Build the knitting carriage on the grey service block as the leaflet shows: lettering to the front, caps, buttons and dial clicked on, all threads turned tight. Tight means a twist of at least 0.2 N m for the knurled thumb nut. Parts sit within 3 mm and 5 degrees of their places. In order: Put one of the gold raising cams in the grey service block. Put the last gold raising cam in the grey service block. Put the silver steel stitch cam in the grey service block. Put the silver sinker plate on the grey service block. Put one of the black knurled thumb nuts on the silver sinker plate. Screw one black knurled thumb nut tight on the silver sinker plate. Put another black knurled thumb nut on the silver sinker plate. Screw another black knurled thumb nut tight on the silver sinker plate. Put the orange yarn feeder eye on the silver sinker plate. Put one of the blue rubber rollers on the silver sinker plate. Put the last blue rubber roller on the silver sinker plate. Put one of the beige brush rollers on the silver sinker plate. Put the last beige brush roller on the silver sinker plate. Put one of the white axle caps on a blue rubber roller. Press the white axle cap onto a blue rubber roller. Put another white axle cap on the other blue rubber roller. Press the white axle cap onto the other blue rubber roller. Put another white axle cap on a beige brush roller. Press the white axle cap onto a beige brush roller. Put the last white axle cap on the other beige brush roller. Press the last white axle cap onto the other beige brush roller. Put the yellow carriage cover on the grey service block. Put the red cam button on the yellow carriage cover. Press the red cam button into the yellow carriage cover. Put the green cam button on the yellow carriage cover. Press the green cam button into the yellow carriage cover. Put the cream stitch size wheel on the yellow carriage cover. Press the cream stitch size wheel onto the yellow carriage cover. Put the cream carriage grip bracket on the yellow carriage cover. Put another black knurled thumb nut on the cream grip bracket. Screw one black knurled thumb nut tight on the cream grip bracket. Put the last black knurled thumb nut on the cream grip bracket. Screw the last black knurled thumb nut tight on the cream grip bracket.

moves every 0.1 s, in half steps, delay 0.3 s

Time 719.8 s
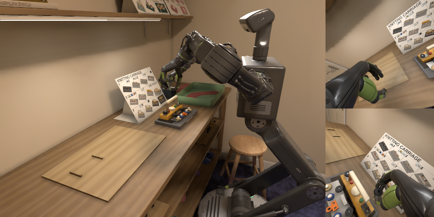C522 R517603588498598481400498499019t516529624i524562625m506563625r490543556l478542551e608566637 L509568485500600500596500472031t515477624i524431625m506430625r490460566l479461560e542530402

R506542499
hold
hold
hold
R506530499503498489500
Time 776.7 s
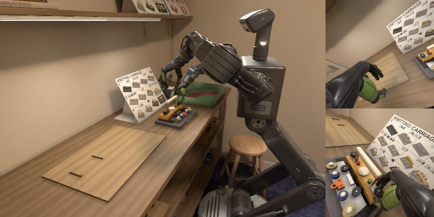C522 R523626590503598479401500490030t515525625i524570626m506570625r490540566l479539560e613565638 L509568485500600500596499472031t515477624i524431625m506430625r490460566l479461560e542530402

Ri500495500m500495500
Rt500504499i500498499m500498499
Rt501513496i499494498m500495498r500500498l500500498
R502498499500502500500t501513496m500495498r500500497
R502498499500522500500t502517495i499493499m500493498l501500497
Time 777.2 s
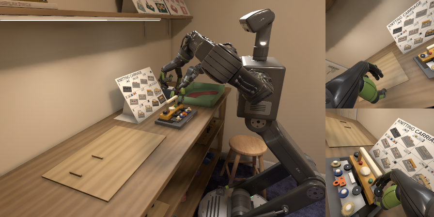C522 R523626590502598479401500488024t515527625i524567626m506567625r490540566l479539560e613565638 L509568485500600500596500472031t515477624i524431625m506430625r490460566l479461560e542530402

R504498500500550500500t502524492i498490497m500489496r500500497
R504498500500566500500t502523492r500500497l501500498
R503498498500576500500t501518494i499491497m500490496l500500498
R502496499500586500500t501513496i499494498m500493497r500500497l500500498
R502496499498594501500l500500498
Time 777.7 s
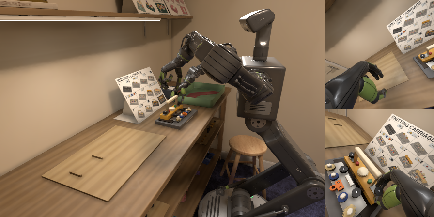C522 R524627590499598479400500506019t515531624i524564625m506566625r490540563l479539557e614566638 L509568485500600500596500472031t515477624i524431625m506430625r490460566l479461560e542530402

R503498498497600499500t501513496r500501497l500501498e405512473
R503498498499600498500t501512497i499495499m499493498l500501498
R503496498501600497500r500501498l500501498
R504496500502570499500r500501498
R504496500502530499500t501509497i499497499m500495498l500501499
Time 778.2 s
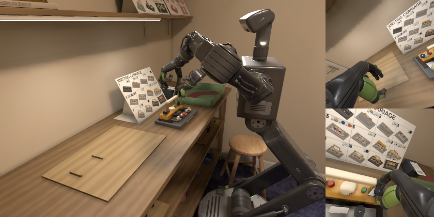C522 R523626590484598486436500577019t515531624i524564625m507566625r490540559l479540554e599569635 L509568485500600500596500472031t515477624i524431625m506430625r490460566l479461560e542529402

Rt500506499i500498500m500497499r499501499l500501499
Rt500505499r499501500
hold
Rt500503499i499499499m500498499
Rt500500499i499500500m500501500r501499500
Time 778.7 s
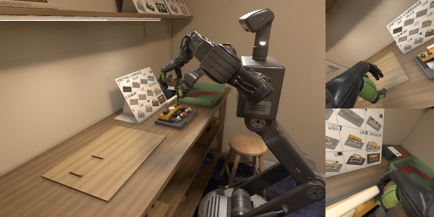C522 R523626590479598496481500598020t515530624i524565625m506566625r490542556l478541551e583573628 L509568485501600500596499472031t515477624i524431625m506430625r490460566l479461560e542529402

Rt500498500i500503500m500503500
Rt500497500i500503500m500503500
R503498501
Rt500497500m500501500l500500501
Rr500499502l500498504
R502500499500498500500i500501500r500499506l500499503
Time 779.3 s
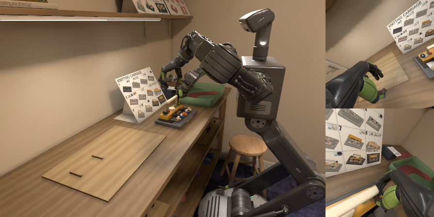C522 R524626590480598496481500598025t515527624i524567625m506568625r491541556l478542551e583573628 L509568485500600500596500472031t515477624i524431625m506430625r490460566l479461560e542529402

R503500501500470500500r499499505l501498505e529484518
R502498503500430500500l500500503
R502496503501406502500r500500502l500500503
R502498503501400502500r500500502l500500502
R501498502500402500500r500500502
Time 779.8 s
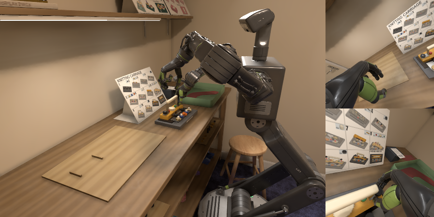C522 R523626590481598493465500594029t515525624i524569625m506569625r490540562l478540556e586571629 L509568485501600500596499472031t515477624i524431625m506430625r490460566l479461560e542530402

R498496501500402500500r500500502l501500501e580480520
R497496499499412503500r500500502l501500501
R498496501499424503500r500500502e529480507
R498498501499432503500
R497494502499450503500l500499501
